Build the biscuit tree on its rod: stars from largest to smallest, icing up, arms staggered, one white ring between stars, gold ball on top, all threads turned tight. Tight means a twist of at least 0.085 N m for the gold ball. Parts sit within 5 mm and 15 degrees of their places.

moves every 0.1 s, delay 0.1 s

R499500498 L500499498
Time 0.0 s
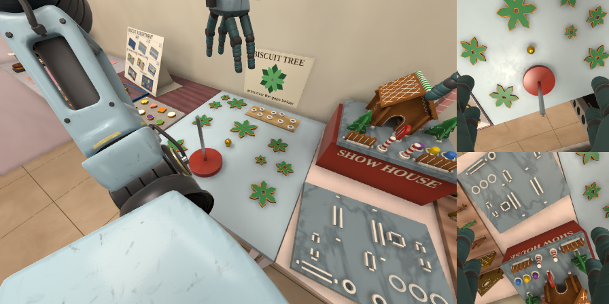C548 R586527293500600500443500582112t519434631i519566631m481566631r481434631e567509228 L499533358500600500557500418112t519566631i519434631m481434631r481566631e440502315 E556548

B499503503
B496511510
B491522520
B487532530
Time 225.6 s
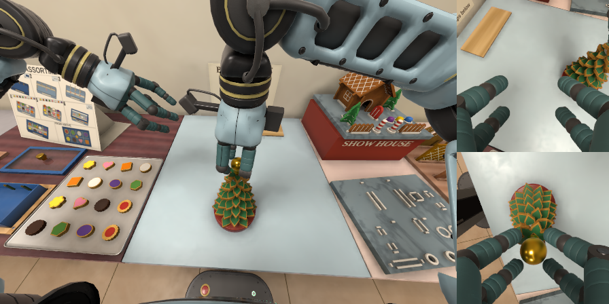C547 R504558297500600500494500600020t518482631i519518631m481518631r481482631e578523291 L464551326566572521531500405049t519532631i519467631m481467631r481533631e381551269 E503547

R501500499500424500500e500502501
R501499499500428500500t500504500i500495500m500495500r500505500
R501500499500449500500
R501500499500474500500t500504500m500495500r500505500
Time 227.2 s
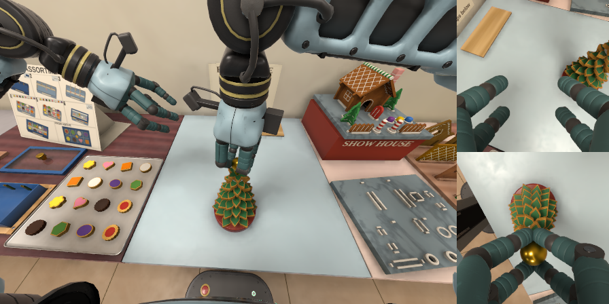C547 R504558297500600499564500577000t519495630i519506630m481507630r481495630e579512284 L464550326566572521531500405049t519532631i519467631m481467631r481533631e381551269 E503547

R502499498501577500500e498478481
R502499498501578500500r500517491
R502499498500578500500m500482491
R502500498500577500500e494479478
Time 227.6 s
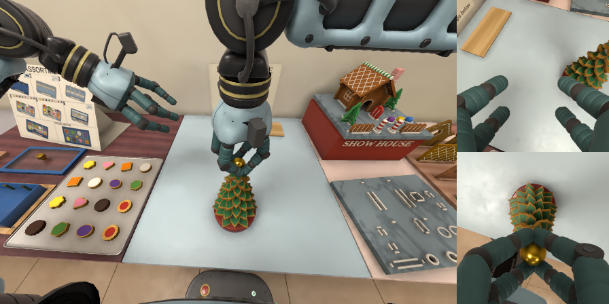C547 R504559297500600500599500515000t519495630i519506630m481507630r481495630e579506278 L464550326566572521531500405049t519532631i519467631m481467631r481533631e381551269 E503547

R502500498500577500500
R501500498500577500500
R502500498500577500500e490479475
R502500498500577500500
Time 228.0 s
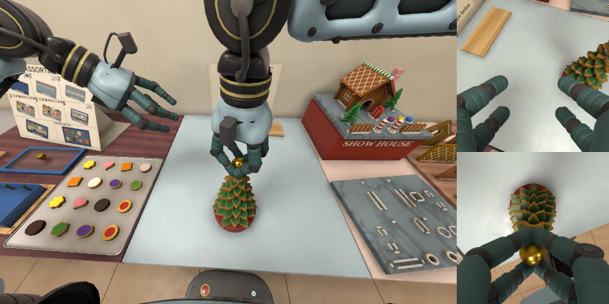C547 R504558297500600499571500430000t519495630i519506630m481506630r481495630e577499271 L464550326566572521531500405049t519532631i519467631m481467631r481533631e381551269 E503547

R502500498500577500500e490484480
R501500498500578499500e493491488
R502500498500578499500e496497496
R502500498500577499500e497498498
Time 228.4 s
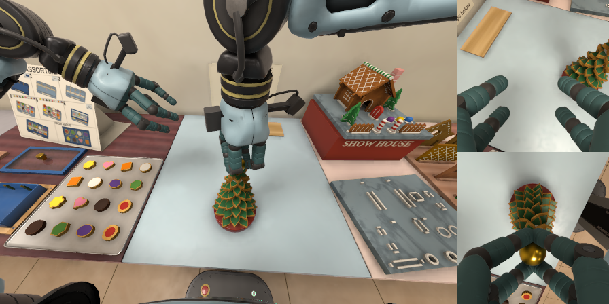C547 R504559297500600500496500400000t519495630i519506630m481506630r481495630e575496266 L464550326566572521531500405049t519532631i519467631m481467631r481533631e381551269 E503547

R502500498500577500500e499500500
R502500498500577500500e499500501
R502500498500577500500e499501501
R501500498499577500500
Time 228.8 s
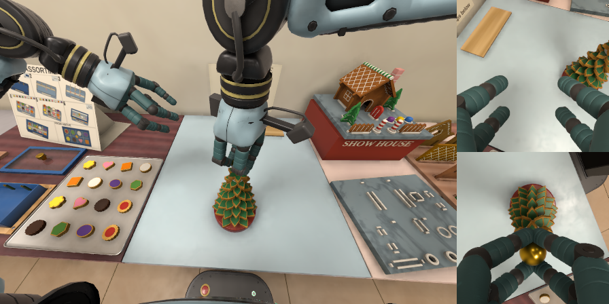C547 R505559297500600500431500428000t519495630i519506630m481506631r481495630e575495265 L464550326566572521531500405049t519532631i519467631m481467631r481533631e381551269 E503547

R501500498499577500500
R501500498500573500500
R501500498500554500500
R501500498500532500500
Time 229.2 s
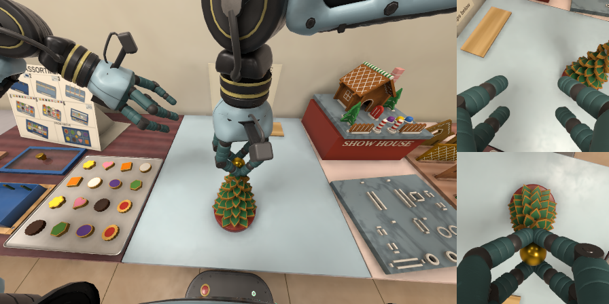C547 R504558297500600500400500500000t519495630i519506630m481506631r481495630e571492260 L464550326566572521531500405049t519532631i519467631m481467631r481533631e381551269 E503547

hold
hold
hold
Rt500509496i500484492m500484492r500516492
